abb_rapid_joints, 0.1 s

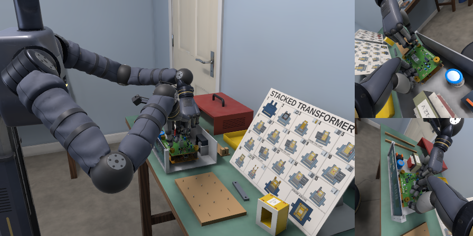R joints 41 43 -48 119 62 -71 -1, 460 -101 918, 0 0 -100, 52 86 0, 20, tips 15 29 124, 24 64 125, 6 64 125, -10 40 66, -21 39 59. L joints 59 23 -63 80 88 -72 -50, 537 14 888, 0 -1 -100, 10 99 -1, 0, tips 7 -41 121, 24 -59 126, 6 -49 122, -10 -43 56, -22 -41 51. Torso joints 707. Base. Camera 245 -1076 1397, 22 90 -37, 97 -24 -2
T_ROB_R: MoveAbsJ [40.8,43.1,-47.8,118.7,61.9,-71.4,-1.3], vmax, fine, tool0;
T_ROB_R: g_MoveTo 19.8;
T_ROB_R: Set_thumb [14.6,29.3,124.3];
T_ROB_R: Set_index [24.0,64.2,125.2];
T_ROB_R: Set_middle [6.2,64.1,125.0];
T_ROB_R: Set_ring [-9.7,39.9,65.9];
T_ROB_R: Set_little [-21.0,38.6,59.2];
T_ROB_L: MoveAbsJ [59.2,23.1,-63.3,80.0,87.7,-71.5,-50.5], vmax, fine, tool0;
T_ROB_L: g_MoveTo 0.0;
T_ROB_L: Set_thumb [7.4,-40.9,121.3];
T_ROB_L: Set_index [23.8,-58.9,125.7];
T_ROB_L: Set_middle [6.3,-48.7,122.4];
T_ROB_L: Set_ring [-10.0,-42.5,56.1];
T_ROB_L: Set_little [-21.7,-41.4,50.8];
Set_torso [707.5];
Set_base [0.0,0.0,0.0];

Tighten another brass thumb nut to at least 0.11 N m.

T_ROB_R: MoveAbsJ [40.7,43.2,-47.8,119.0,61.8,-71.5,-1.0], vmax, fine, tool0;
T_ROB_R: g_MoveTo 20.0;
T_ROB_R: Set_thumb [14.7,29.4,124.3];
T_ROB_R: Set_index [24.0,64.3,125.2];
T_ROB_R: Set_middle [6.3,64.1,125.0];
T_ROB_R: Set_ring [-9.7,39.8,65.7];
T_ROB_R: Set_little [-21.1,38.8,58.9];
T_ROB_L: MoveAbsJ [59.4,23.1,-63.5,80.4,88.1,-72.6,-51.2], vmax, fine, tool0;
T_ROB_L: Set_thumb [6.4,-39.9,121.3];
T_ROB_L: Set_index [22.8,-58.9,125.7];
T_ROB_L: Set_middle [6.3,-49.7,123.4];
T_ROB_L: Set_ring [-10.5,-42.2,55.7];
T_ROB_L: Set_little [-21.2,-41.2,51.3];
